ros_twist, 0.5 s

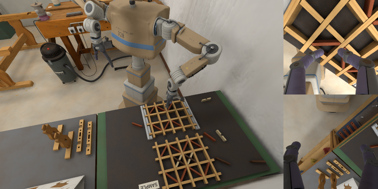R 345 -23 339, 0 0 -100, 0 100 0, 126, tips 0 -74 146, 0 74 147. L 251 454 80, 1 0 -100, 100 2 1, 29, tips 0 23 146, 0 -22 146. Base. Camera 777 601 881, -49 -37 -79, -56 83 -4

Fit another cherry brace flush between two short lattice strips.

right_twist: {linear: {x: 0.002, y: -0.001, z: -0.001}, angular: {x: 0.00, y: 0.00, z: 0.00}}
right_gripper: {position: 0.126}
right_thumb: {thumb_x: 0.000, thumb_y: 0.000, thumb_z: 0.000}
right_index: {index_x: 0.000, index_y: 0.000, index_z: 0.000}
left_twist: {linear: {x: 0.220, y: -0.100, z: 0.000}, angular: {x: 0.03, y: -0.12, z: 0.19}}
left_gripper: {position: 0.007}
left_thumb: {thumb_x: 0.000, thumb_y: -0.023, thumb_z: -0.004}
left_index: {index_x: 0.000, index_y: 0.024, index_z: -0.007}
cmd_vel: {linear: {x: 0.000, y: 0.000}, angular: {z: 0.000}}
